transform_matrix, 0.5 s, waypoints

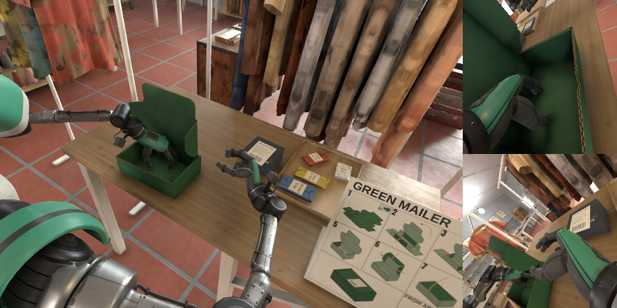R 563 -253 157, -5 100 0, 100 5 -1, 41, tips 15 18 124, 24 74 125, 7 75 125, -10 40 66, -21 40 59. L 540 0 17, 0 0 -100, -52 86 0, 56, tips 19 -12 125, 24 -83 125, 6 -84 125, -9 -40 66, -21 -39 60. Base. Camera 26 -529 714, 68 32 -66, 49 -87 7
right matrix: 0.006 0.999 -0.053 0.563 0.004 0.053 0.999 -0.253 1.000 -0.006 -0.004 0.157; gripper: 0.041; thumb: 0.015 0.018 0.124; index: 0.024 0.074 0.125; middle: 0.007 0.075 0.125; ring: -0.010 0.040 0.066; little: -0.021 0.040 0.059
left matrix: -0.857 -0.516 0.000 0.540 -0.516 0.857 -0.003 0.000 0.002 -0.003 -1.000 0.017; gripper: 0.056; thumb: 0.019 -0.012 0.125; index: 0.024 -0.083 0.125; middle: 0.006 -0.084 0.125; ring: -0.009 -0.040 0.066; little: -0.021 -0.039 0.060
base: 0.000 0.000 0.000

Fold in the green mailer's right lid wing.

right matrix: 0.007 0.999 -0.054 0.564 0.004 0.054 0.999 -0.251 1.000 -0.007 -0.004 0.156; thumb: 0.015 0.019 0.124; index: 0.023 0.075 0.125; little: -0.021 0.039 0.060
left matrix: -0.874 -0.485 -0.006 0.565 -0.485 0.874 0.006 0.047 0.003 0.008 -1.000 0.018; gripper: 0.057; thumb: 0.012 -0.010 0.124; middle: 0.005 -0.081 0.126; little: -0.021 -0.040 0.060
base: 0.000 0.000 -0.001
